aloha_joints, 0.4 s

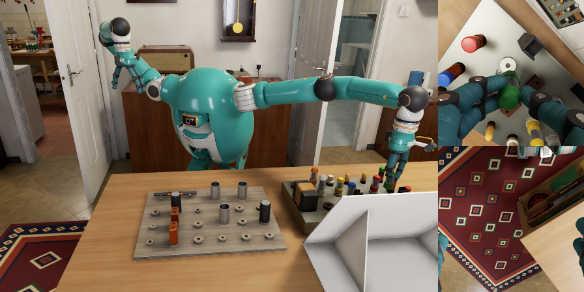R joints 23 134 47 118 -34 96 148, 301 -218 314, 0 0 -100, 0 100 0, 126, tips 0 -75 146, 12 74 147, -12 74 147. L joints 115 114 -100 41 -72 95 -68, 292 787 157, -1 0 -100, 95 -32 0, 12, tips 0 15 145, 12 -12 146, -12 -15 146. Torso joints 376. Base. Camera 1225 681 610, -81 -41 -41, -46 89 0
[2.006, 1.996, -1.740, 0.717, -1.251, 1.659, -1.182, 0.09, 0.000, 0.015, 0.145, 0.012, -0.012, 0.146, -0.012, -0.015, 0.146, 0.410, 2.346, 0.817, 2.052, -0.601, 1.684, 2.590, 1.00, 0.000, -0.075, 0.146, 0.012, 0.074, 0.147, -0.012, 0.074, 0.147, 0.376, 0.000, 0.000, 0.000]

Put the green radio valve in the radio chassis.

[1.942, 2.009, -1.847, 0.771, -1.125, 1.538, -1.187, 0.00, 0.000, -0.009, 0.133, 0.012, 0.006, 0.137, -0.012, 0.005, 0.137, 0.410, 2.346, 0.817, 2.053, -0.601, 1.684, 2.590, 1.00, 0.000, -0.075, 0.146, 0.012, 0.074, 0.147, -0.012, 0.074, 0.147, 0.376, 0.000, 0.000, 0.000]
